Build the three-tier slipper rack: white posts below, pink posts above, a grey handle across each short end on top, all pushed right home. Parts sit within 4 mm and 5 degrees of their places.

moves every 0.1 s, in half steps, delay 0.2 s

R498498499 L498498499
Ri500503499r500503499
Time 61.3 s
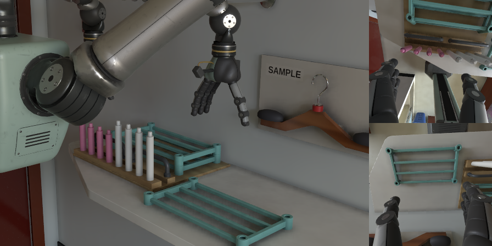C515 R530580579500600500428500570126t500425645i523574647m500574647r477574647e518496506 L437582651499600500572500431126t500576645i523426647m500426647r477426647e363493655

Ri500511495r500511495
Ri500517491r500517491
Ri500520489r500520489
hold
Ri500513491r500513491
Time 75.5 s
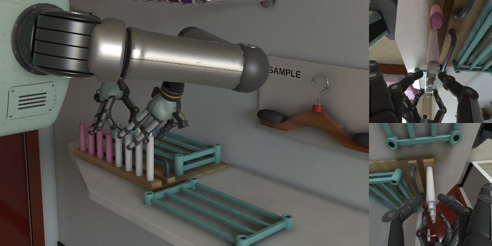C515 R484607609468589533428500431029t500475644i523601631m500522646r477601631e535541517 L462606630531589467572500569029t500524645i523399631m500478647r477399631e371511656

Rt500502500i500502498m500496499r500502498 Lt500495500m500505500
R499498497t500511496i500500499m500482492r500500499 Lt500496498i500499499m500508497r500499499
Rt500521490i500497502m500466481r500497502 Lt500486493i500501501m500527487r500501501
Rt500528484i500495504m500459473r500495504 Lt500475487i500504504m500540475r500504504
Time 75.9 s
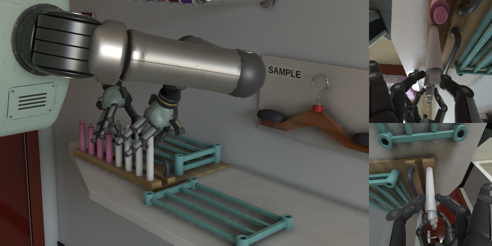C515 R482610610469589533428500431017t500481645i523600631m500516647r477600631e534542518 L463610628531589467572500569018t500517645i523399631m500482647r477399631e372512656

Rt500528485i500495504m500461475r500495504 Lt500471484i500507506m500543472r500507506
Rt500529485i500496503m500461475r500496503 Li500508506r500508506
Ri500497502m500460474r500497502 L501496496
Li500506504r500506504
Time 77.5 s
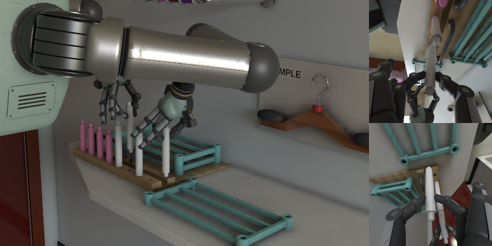C515 R496601600475589538417501444013t500483644i523589640m500514645r477589640e540537503 L465590627536589471563500578014t500516644i523422645m500485646r477421645e368505655

R585494436500530500500 L529412485500474500500
R588496436500532500500 L548444479500472500500
R588496436500532500500 L567494470500472500500
R588496436498532499500 L577536467499474502500e594494495
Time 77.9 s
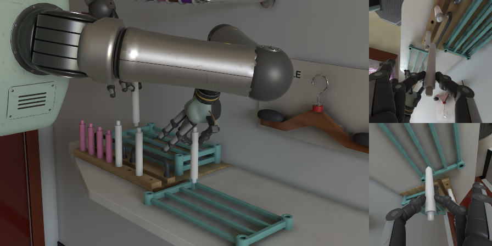C515 R518600585485589544406500467013t500483644i523589640m500514645r477589640e542536479 L472568625541589480544499590014t500516644i523422645m500485646r477422645e370494652

R589496437498532499500 L577556469500474500500e597506494
R587494437501530498500 L572564471499472497500e595518493
R585494436501530498500 L567566470499472497500
R584494438500530500500 L565564471501474498500
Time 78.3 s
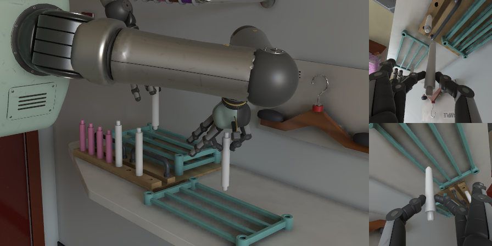C515 R535599574495589545401500488013t500483644i523589640m500514645r477589640e540535467 L486574620543589488527500596014t500516644i523422645m500485646r477422645e385494651

R584494438500532500500 L565566471500474500500
R580494440500530500500 L562562474500476500500
R573496447498526499500 L556554477501478498500
R555502460499520497500 L540546483499482497500
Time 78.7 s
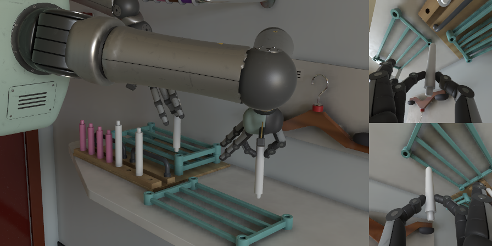C515 R557599558507589546401500514013t500483644i523589640m500514645r477589640e536532452 L503590613545589498505500600014t500516644i523422645m500485646r477422645e411502646

R535512473501514498500 L523540491499490497500e537524484
R517514485500508500500e499496497 L507530497501496498500
R503506495e502494504
R500498500e503500507 L497500501500500500500
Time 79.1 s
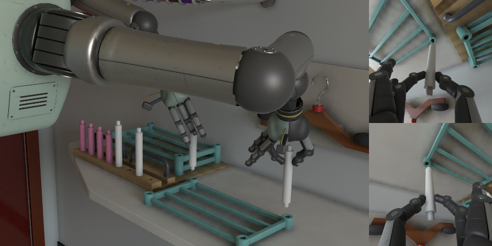C515 R569601550513589544404500527013t500483644i523589640m500514645r477589640e534532448 L512601610545589503494500600014t500516644i523422645m500485646r477422645e420507642

L497498501
hold
hold
hold
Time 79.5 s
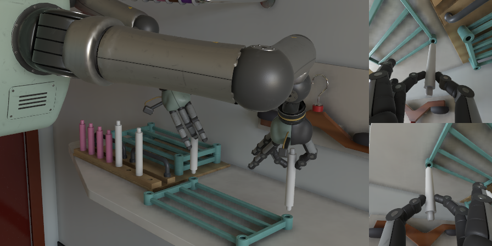C515 R569601550513589544404500527013t500483644i523589640m500514645r477589640e534531448 L512601610545589503494500600014t500516644i523422645m500485646r477422645e420507642

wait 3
R493496503 L493498503
hold
L494498501
hold
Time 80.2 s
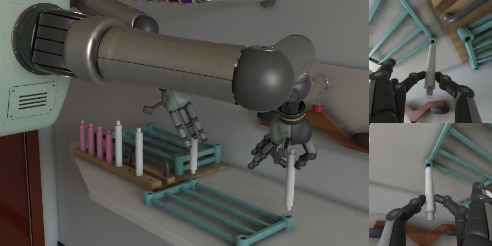C515 R569601550513589544404500527013t500483644i523589640m500514645r477589640e535531448 L512601610545589503494500600014t500516644i523422645m500485646r477422645e420507642

hold
R497502501 L499502502497500501500
R497508501 L499506504496500499500
R497510501 L500508507496500499500
R497512501 L500510507494500501500
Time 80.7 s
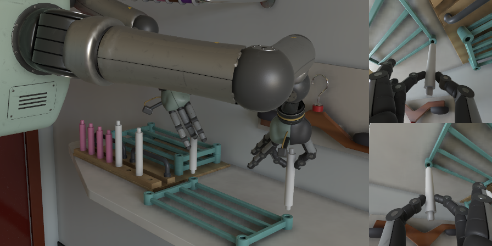C515 R569602550513589544404501527013t500483644i523589640m500514645r477589640e535532449 L512602610545589502494501600014t500516644i523422645m500485646r477422645e420508643

R497516501 L499516504
R496520499 L497522501
R496522499 L497524498
R497522501 L498520499
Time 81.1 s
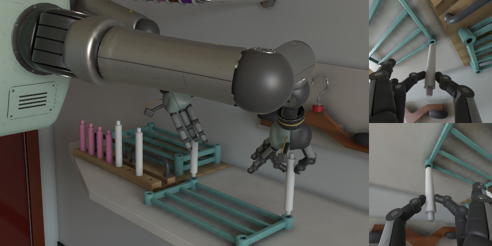C515 R569605551513589544404501527013t500483644i523589640m500514645r477589640e535533449 L512605611544590499494504600014t500516644i523422645m500485646r477422645e419510643

R497512501 L497512501
hold
hold
hold
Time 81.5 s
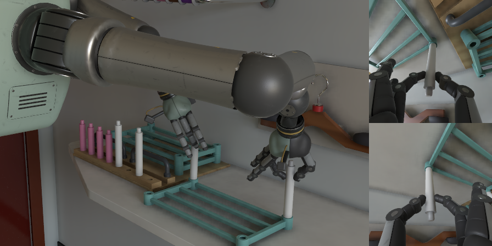C515 R569609551513589544404501527013t500483644i523589640m500514645r477589640e535534449 L512609611545589499494504600014t500516644i523422645m500485646r477422645e420512644

Rt500522490m500469483 Lt500479490m500534481
R497498501t500508497m500488496 L497500501t500493497m500513495
Rt500499500m500500501 Lt500501500m500500501
R497498501m500501500 Lm500499500
Rt500499500
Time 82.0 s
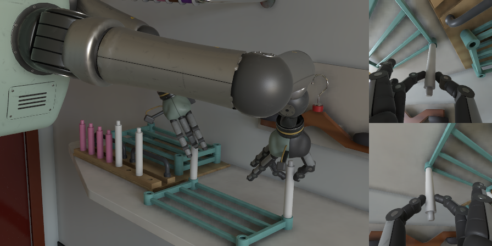C515 R569609551513589544404501527015t500482644i523589640m500515646r477589640e535534449 L512609611545589499494504600015t500517644i523422645m500484646r477422645e420512644

R497498501m500500499 L497498501t500501500m500500499
Rt500497500m500502499 Lt500503500m500499499
R497490498t500496500m500503500 L496494499t500506500i500492496m500495499r500492496
R492462483t500496500m500503500 L487476498t500507500i500485491m500494500r500485491
R484434473i500504497m500504500r500504497 L476454501t500505501i500481488m500496501r500481488
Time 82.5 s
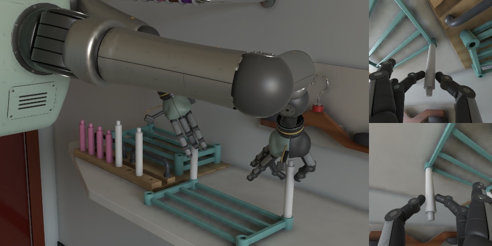C515 R569609551513589544404500527020t500480644i523589640m500517645r477589640e535534449 L512609611544590499494504600020t500520644i523422645m500482646r477422645e420512644

R465426484500494500500i500507495m500503501r500507495 L463442502t500502501i500484490r500484490
R447436508500486500500t500499501i500510492m500503501r500510492 L456442505500502500500i500488492r500488492
R433462540500478500500 L454460515500510500500i500493495r500493495e449474519
R423490559500474500500t500499501 L449482526500520500500i500497497r500497497e440482523
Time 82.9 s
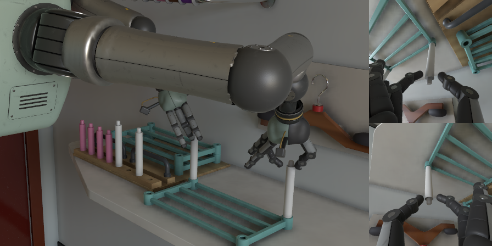C515 R566598547512589544403501526026t500477644i523592638m500521646r477592638e533530445 L508601611545589499494504600030t500525645i523405635m500477646r477405635e415508645

R419502569500472500500i500504497m500501500r500504497 L445494533500524500500
R417502568500472500500i500503497r500503497e524504559 L442496534501526498500
R417500565500472500500i500504496r500504496 L440498533501526498500
R415500564500472500500i500504497r500504497 L441498531501526498500i500499499r500499499
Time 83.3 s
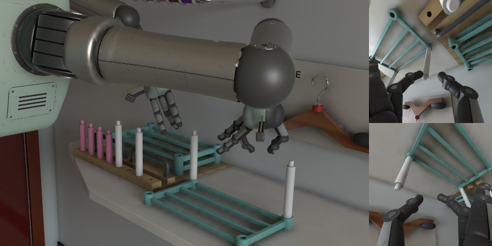C515 R548594560503589546400501505029t500476645i523596635m500522647r477596635e537531455 L496595617545589493508503600030t500524645i523399630m500477647r477399630e398504651

R415502564500472500500 L441498531502524501500
R416502567500472500500 L442498534502524501500
R416502567499472502500i500504496r500504496 L442498534501526498500
R416502567499470502500i500504496r500504496 L440500533501526498500e443500503
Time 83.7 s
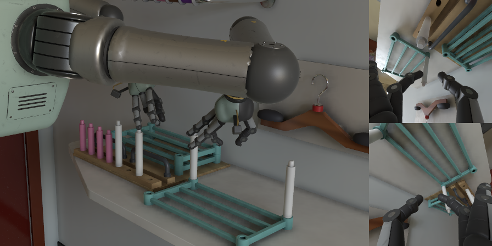C515 R532594572495589546401501487029t500475645i523597634m500523647r477597634e540532465 L485595623543589486525503597030t500524645i523398629m500477647r477398629e387505654

R416502567500470500500 L440500533500524500500
R416502567500472500500i500502498r500502498 L443498532502524501500
R417500565500472500500e494502597 L443498532502526501500
R418500563500472500500e490494592 L443498532501526498500
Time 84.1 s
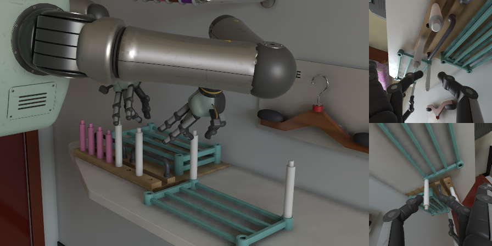C515 R511595588483589542407500463029t500475645i523598633m500523647r477598633e542535489 L471595631540589478545502589030t500524645i523398629m500477647r477398629e370506655

R418500563500472500500i500505495r500502498e484498594 L444500530501524498500
R419502564500474500500e476506594 L446500527502522501500
R426500559502476501500e475502586 L452498526502522501500e472508499
R437502549502478501500r500504497 L460500521500518500500e478520500
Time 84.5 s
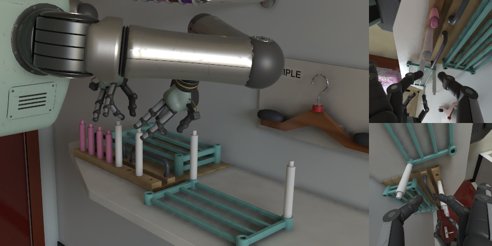C515 R495596601476589538416500446029t500475645i523597634m500523647r477596635e540534505 L461595637537589472559501581030t500524645i523398629m500477647r477398629e362507655

R449500538501482498500 L467506514500516500500
R461498527501488498500 L476508511503512499500
R480498513502494501500r500504496 L488504504502506501500
Rr500504496 L497498498
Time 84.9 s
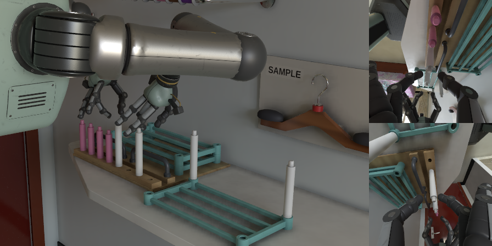C515 R480596613470589533426500432029t500475645i523598634m500523647r477598633e533534523 L451596642532589467571500570030t500524645i523398629m500477647r477398629e355510654

hold
R501500496500500500500r500503498
hold
Rr500504496
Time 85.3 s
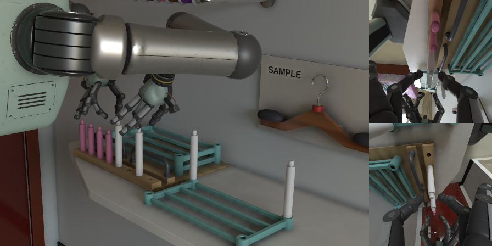C515 R478596614469589533427500431029t500475645i523598634m500523647r477598633e533534524 L450597642531589467572500569030t500524645i523398629m500477647r477398629e355509654

R501498496 L499500497
Rr500502498 L502500497
hold
R501500496
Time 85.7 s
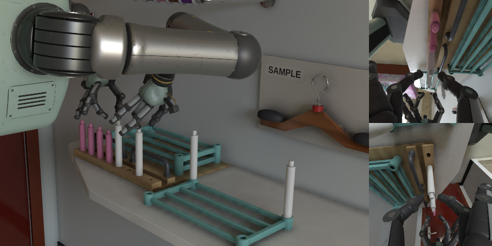C515 R478596614469589533427500431029t500475645i523598634m500523647r477602630e533534524 L450597643532589467572500569030t500524645i523398629m500477647r477398629e356510654

hold
hold
R492518504 L508516488
R483538511500498500500 L516536479
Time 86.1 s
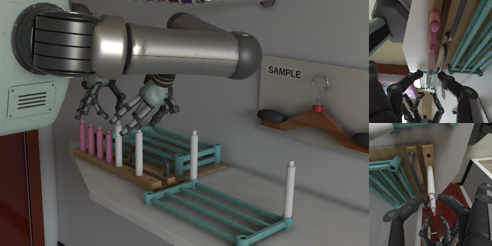C515 R478597614469589533427500431029t500475645i523598634m500523647r477603629e533534524 L450597643531589467572500569030t500524645i523398629m500477647r477398629e356510654

R482546512 L517544478
R487544513t500502500m500498500 L518542480501500498500t500498500m500502500
R486538510t500505500m500495500 L514536483t500495500m500505500
R487528508t500509500m500492500 L510528485t500491500m500509500
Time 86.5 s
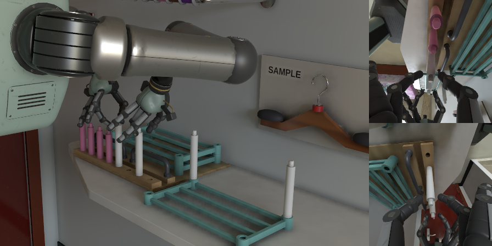C515 R475605617468589532428500430029t500475645i523598634m500523647r477603629e530539527 L453604639531589467572500569030t500524645i523398629m500477647r477398629e361513655

R492516504m500493500 L505514492t500495500m500505500
Rt500508497i500504497m500488496r500498502 L501504496t500492497i500502502m500513495r500502502
Rt500517492i500501499m500474487r500495505 Lt500482492i500505504m500527486r500505504
Rt500527486i500498502m500460475r500494505 Lt500472486i500506505m500540475r500506505
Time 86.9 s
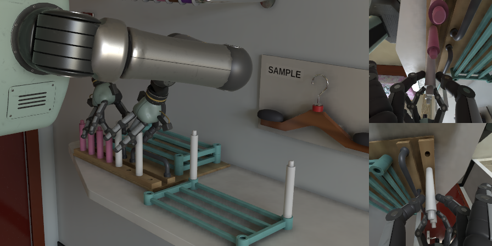C515 R473610619468589533428500431018t500482645i523598634m500517647r477603629e529541529 L455610637532589467572500569018t500519645i523398629m500483647r477398629e363514656

Rt500528485i500494505m500459473r500494505 Lt500471485i500506505m500541474r500506505
Rt500528485i500494505m500459473r500494505 Lt500472485i500506505r500506505
R501496496i500494505r500494505 L501496496i500506505r500506505
Ri500495504r500493505 Li500507505r500507505
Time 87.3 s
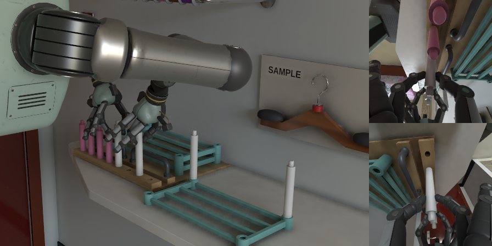C515 R473610619468589532428500431014t500483644i523597634m500515645r477597634e529542529 L455610637532589467572500569014t500516644i523403633m500485645r477403633e363515656

R502496497i500496503 Li500507504m500541474r500507504
Li500507504r500507504
Rr500496502 Li500507504r500507504
Rr500496502 Li500507504r500507504
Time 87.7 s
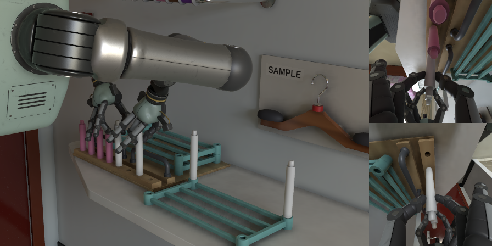C515 R473610619468589533428500431013t500484644i523591639m500515645r477590639e529541529 L455610637532589467572500569014t500516644i523410639m500485645r477410639e363514656

R499488497r500495503 L499492497
R501468496r500495503 L499480497
R511460479500504500500 L502472494i500503501r500503501
R531470449500512500500 L503472488502498501500e507480497
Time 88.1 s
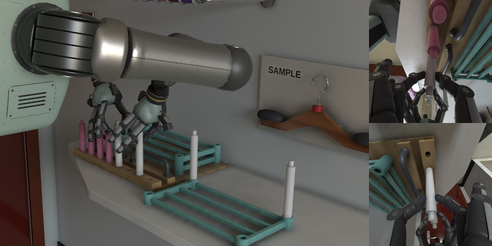C515 R474608619468589532428500430014t500484644i523589640m500515645r477585642e529540529 L455609637532589467572500569014t500516644i523418644m500485645r477418644e362514656

R549480422500518500500 L510476473502494501500e510488499
R556484410502520501500 L520484455500490500500i500502501r500502501e511496502
R560484405502520501500 L525492444500486500500
R557490406500520500500 L527494441500486500500
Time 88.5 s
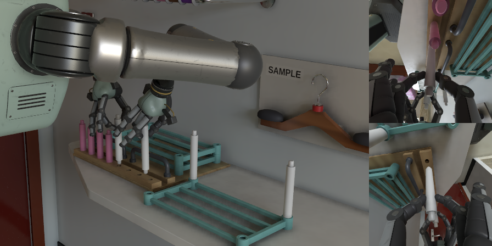C515 R480603610471589535423500436013t500484644i523589640m500515645r477582644e535539519 L456604635532589468571499571013t500516644i523421645m500485645r477421644e362512656

R558492409498520499500 L528492439500484500500
R558496409497520501500 L528492439500484500500
R560496408499522502500e505488386 L529492438498484499500
R559496407500522500500e499482382 L527492437498484499500
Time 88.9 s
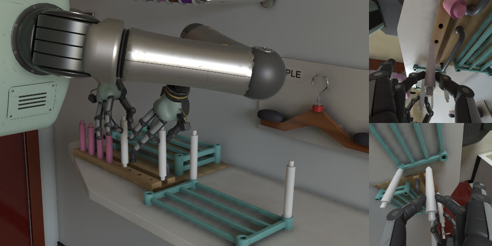C515 R495600588478589540413500451013t500484644i523589640m500515645r477582644e542538489 L463603622536589473561500579013t500516644i523423645m500485645r477423645e369511656

R558496409500520500500 L526492438500484500500e552490498
R559496407500520500500 L526492438500484500500e561488495
R558496409500520500500 L528492439501484498500e561492495
R558496409500520500500 L528492439501484498500e566490491
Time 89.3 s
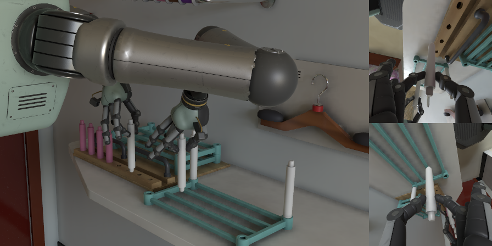C515 R508600568484589543406500465013t500484644i523589640m500515645r477582644e539534463 L469601609539589477551500586013t500516644i523423645m500485645r477423645e380510656

R556496410500520500500 L525494440500486500500
R558496411500522500500 L526492443498486499500
R559496410498522499500 L523492443498484499500
R556496410498520499500 L520494448500486500500
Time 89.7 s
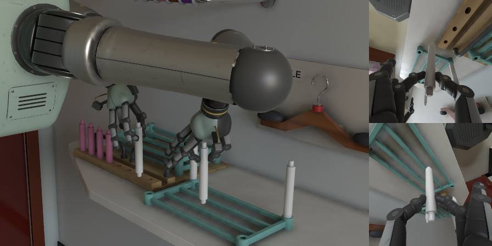C515 R520599551490589545402500478013t500484644i523589640m500515645r477582644e533531445 L475600598541589482542499591013t500516644i523423645m500485645r477423645e391508654

R553496415500520500500 L518496454500488500500
R549496422500518500500 L516498460500490500500
R538502439500514500500 L511502472500492500500
R526514460500510500500 L505512484e527502489
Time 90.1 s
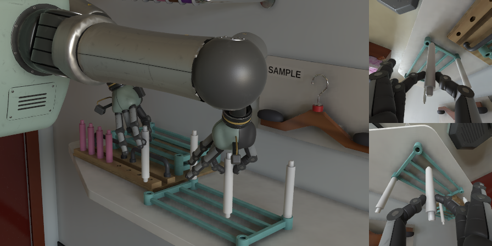C515 R533599532497589546400500494013t500484644i523589640m500515645r477582644e520525426 L480599586543589486532500595013t500516644i523423645m500485645r477423645e405507650

R512516482498506499500 L501514496
R502508494 L497508501
hold
hold
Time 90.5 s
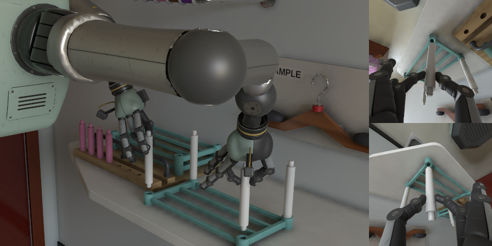C515 R540602522501589545400500502013t500484644i523589640m500515645r477582644e514523420 L483601582543589487529499596013t500516644i523423645m500485645r477423645e412507647

hold
hold
hold
hold
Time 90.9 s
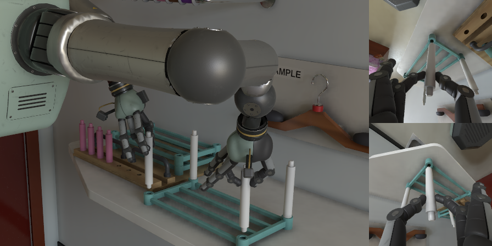C515 R540602522501589545400500503013t500484644i523589640m500515645r477582644e514523420 L482601582543589487529499596013t500516644i523423645m500485645r477423645e412507647

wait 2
R496498502
R493498503 L494500501
hold
L496498502
